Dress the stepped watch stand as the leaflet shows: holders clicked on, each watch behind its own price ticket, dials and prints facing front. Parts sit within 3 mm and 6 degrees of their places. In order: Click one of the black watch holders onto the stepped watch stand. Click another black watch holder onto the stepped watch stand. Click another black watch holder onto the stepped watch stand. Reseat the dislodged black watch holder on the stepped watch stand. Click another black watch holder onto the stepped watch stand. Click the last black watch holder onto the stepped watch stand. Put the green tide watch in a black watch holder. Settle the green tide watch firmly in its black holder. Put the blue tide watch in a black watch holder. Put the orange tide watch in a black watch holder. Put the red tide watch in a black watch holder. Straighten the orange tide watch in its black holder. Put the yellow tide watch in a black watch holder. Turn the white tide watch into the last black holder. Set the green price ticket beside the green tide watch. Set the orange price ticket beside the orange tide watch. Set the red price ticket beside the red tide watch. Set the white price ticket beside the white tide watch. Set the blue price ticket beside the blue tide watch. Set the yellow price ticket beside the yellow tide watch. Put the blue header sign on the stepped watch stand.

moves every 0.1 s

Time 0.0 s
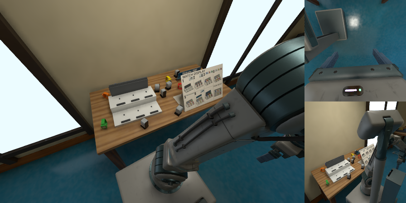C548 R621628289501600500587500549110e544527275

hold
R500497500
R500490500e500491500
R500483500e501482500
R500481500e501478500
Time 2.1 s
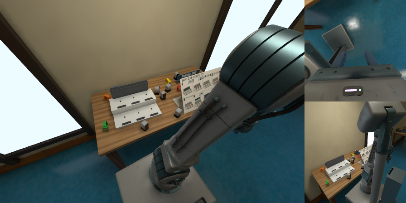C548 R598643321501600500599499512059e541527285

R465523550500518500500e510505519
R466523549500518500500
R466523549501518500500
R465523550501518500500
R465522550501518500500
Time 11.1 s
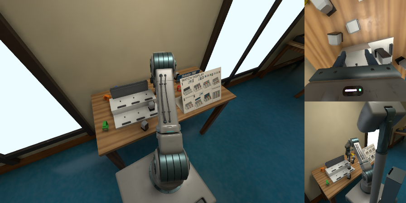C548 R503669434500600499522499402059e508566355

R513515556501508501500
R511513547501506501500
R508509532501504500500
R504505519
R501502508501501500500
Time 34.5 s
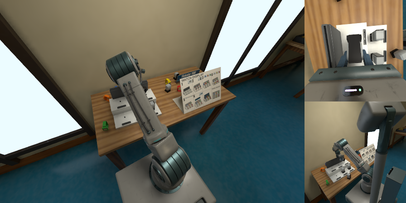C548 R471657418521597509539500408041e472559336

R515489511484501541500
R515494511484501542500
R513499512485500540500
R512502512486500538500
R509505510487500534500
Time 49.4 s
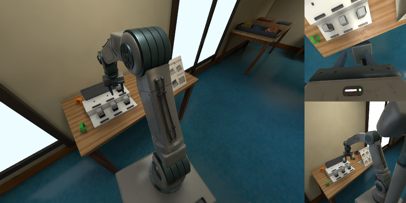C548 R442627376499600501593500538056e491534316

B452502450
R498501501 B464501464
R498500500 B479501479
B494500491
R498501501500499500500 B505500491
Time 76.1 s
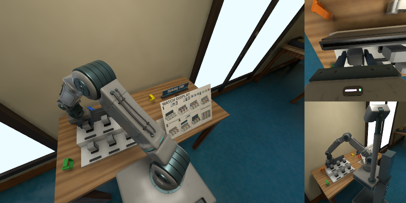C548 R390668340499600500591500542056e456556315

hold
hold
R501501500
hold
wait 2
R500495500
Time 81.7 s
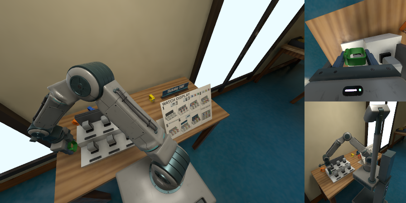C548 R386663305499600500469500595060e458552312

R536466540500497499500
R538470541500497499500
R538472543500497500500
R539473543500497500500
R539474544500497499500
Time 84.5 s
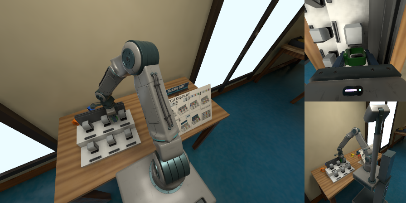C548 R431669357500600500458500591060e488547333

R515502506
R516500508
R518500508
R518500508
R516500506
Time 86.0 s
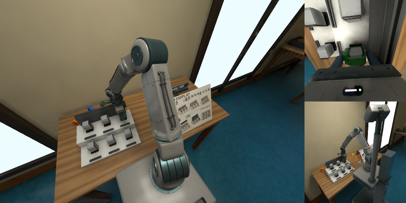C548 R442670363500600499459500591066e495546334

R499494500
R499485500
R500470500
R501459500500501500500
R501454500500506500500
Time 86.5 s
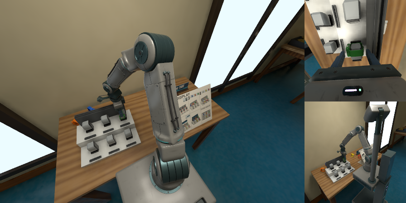C548 R442656362500600500460500592066e499541329

R501459500500514500500
R501474501499524499500
R501489502498533499500
R501501503498539500500
R502505502498542501500
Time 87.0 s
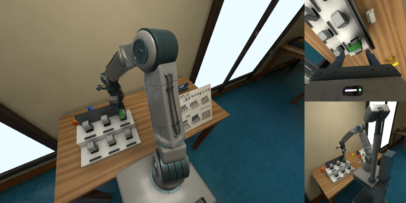C548 R443648363499600498511502599066e500536321

R503506501499542501500
R503506502499542501500
R502507503499543501500
R502507503498542501495
R502506502499538501500
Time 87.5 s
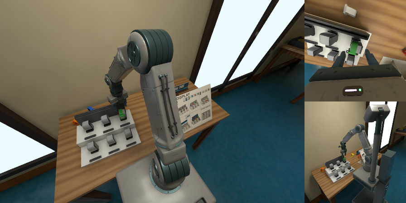C548 R444651364495600497575506566061e496536319

R502505502499532501500
R501503501500522501500
R501502501500512501500
R501501500500505500500
R500500500
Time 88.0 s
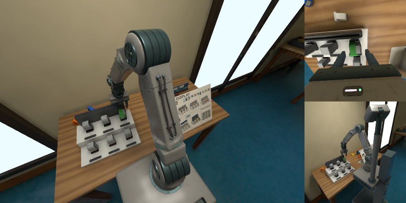C548 R445652365493600498591507542061e495536318

hold
hold
hold
R500509500
R500519499
R499527499e495511517
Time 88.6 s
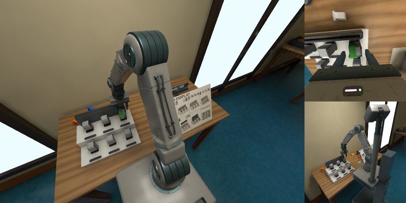C548 R444657365494600498590507542061e494537320

R498528499e493512518
R499526499e492512516
R499522500500500500500e492510512
R499515500e494508508
R499508500
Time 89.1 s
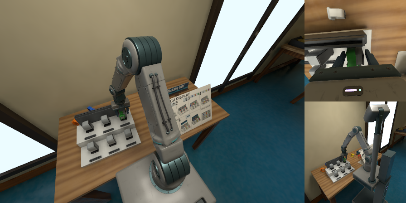C548 R444668364494600498591507542061e490543327

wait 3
R501500500500500500473
hold
R500500500
hold
hold
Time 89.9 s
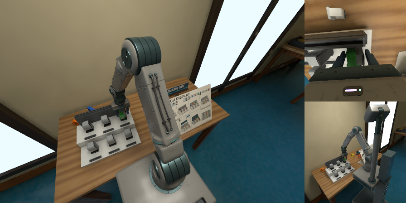C548 R444669364494600498590507542050e490543328

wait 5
R500498500
R501497500
hold
hold
R500499500501500498500
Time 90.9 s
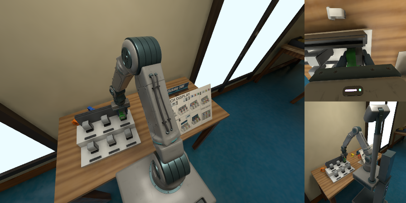C549 R444669364493600498590507542045e490543327

R499501499501501497500
R499504499502501496500
R499506499502500496500
R499510499
R500512500
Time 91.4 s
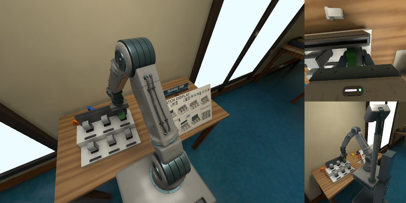C548 R443669364499600501591500542045e485543326

R500512500
hold
hold
R500504500
R500498500
R500497500
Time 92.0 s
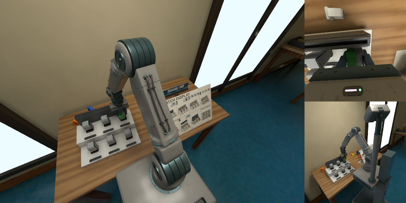C548 R443669364499600501591500542045e486543325

hold
hold
R500496500500500500512
hold
R501498499
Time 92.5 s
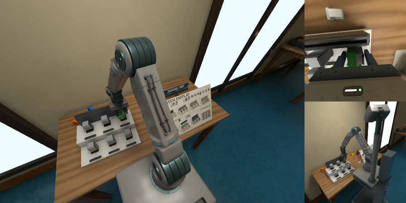C548 R443668364499600501591500542057e486543325

hold
hold
hold
R500495500
R500489500500499500500
R500477500500497500500
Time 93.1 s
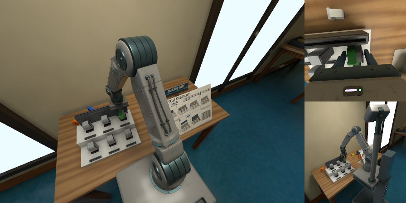C548 R443665364499600501591500542057e487542324

R500469499500493500500
R499466499500485500500
R499469499500477500515
R498478499499469500500
R498488499499464500500
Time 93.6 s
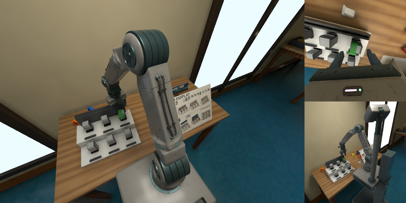C548 R442651364499600500569500573072e494536318

R498494499500461500500
R498496498500461500500
R498497497500461500500
R498499498500460500500
R499502499500460500500
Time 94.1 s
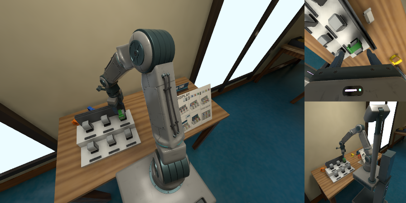C548 R442649363499600500506500600072e497536320

R499504498500462500500
R499505498500467500500
R499505498500474500500
R499504499500483500500
R500502499500490500500
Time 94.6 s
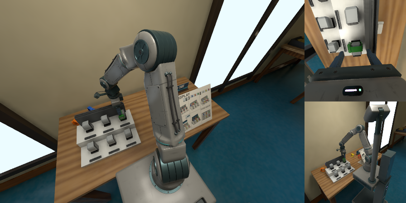C548 R441652362500600500460500592072e499538324

hold
R500500500
hold
hold
hold
R500510500501500500500
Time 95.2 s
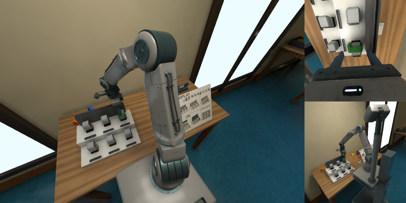C548 R441652362499600500458500591072e500538324

R500520501
R500530501
R500532501
R500530500
R499526500e493513515
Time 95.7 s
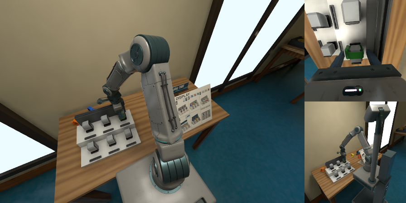C548 R440663363498600502458497591071e495542330

R500525499
R501526499495500497478
R501525498
R498502503499500500500
R499503500500500500507
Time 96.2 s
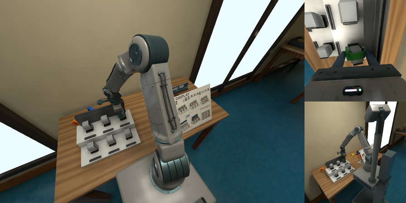C548 R439663364496600507459492591061e495541328

hold
R499503500497500499500
hold
R499501501
R500501501
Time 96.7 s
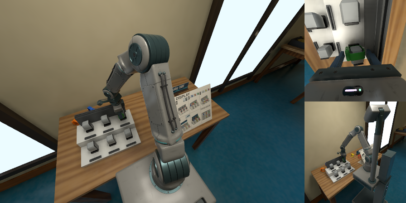C548 R440663363496600508459491591069e495541328

R500500501
R501500500
R501499500
R501496500
R500491499
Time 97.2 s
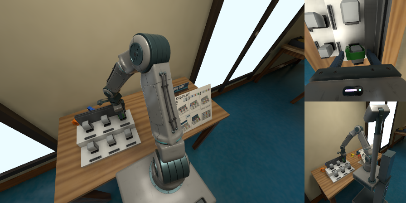C548 R441662363496600507459492591070e496541327

R500483498
R500475498
R501470499500502500500
R501468499500506500500
R502475500499515499500
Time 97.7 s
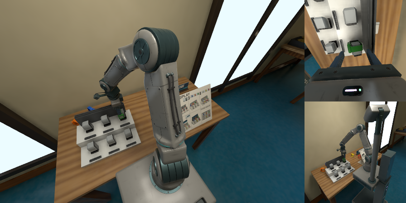C548 R441649362497600508464492593071e500536320

R501485502498525498491
R501496504497535498500
R501501506497541497500
R502503505497545497500
R501504504497546497500
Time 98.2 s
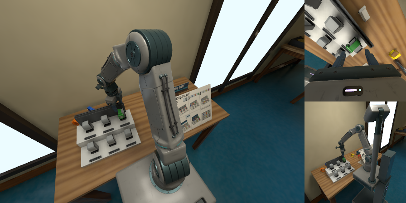C548 R442647364504600502530497595062e496536319

R501506504497547497500
R501507504497546497500
R501508504497543498500
R500508504498537498500
R500507503499527498500
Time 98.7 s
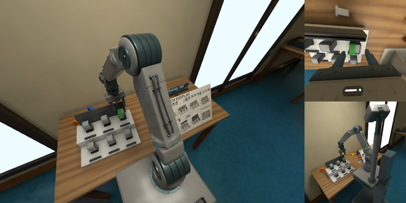C548 R442651366507600493586498551062e489539322

R500506502499517499500
R500503501499508500500
R500500501500503500500
hold
R500500500
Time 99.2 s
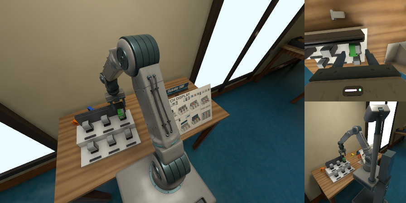C548 R442652366506599491591498541062e488540323

hold
hold
hold
R500510499
R501520498501500501500
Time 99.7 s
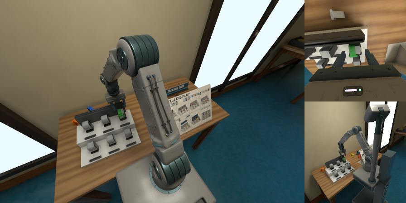C548 R442655366506599492591498541062e488541323

R502528497
R502529497
R502527497
R501522498e496509512
R501514499
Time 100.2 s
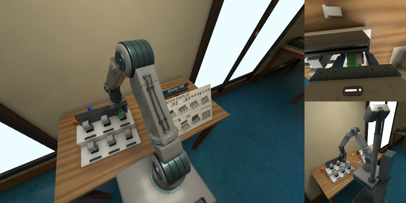C548 R443668365506600492591498541062e485545328

R501508500
hold
hold
hold
R500500500500500500472
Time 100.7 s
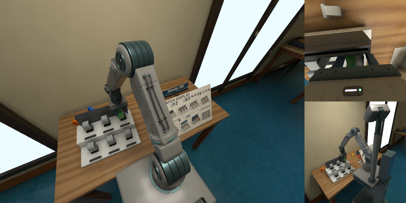C548 R443669365506600492591498541062e484546329

hold
hold
hold
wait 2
R500501499503499501500
R500502498505499503500
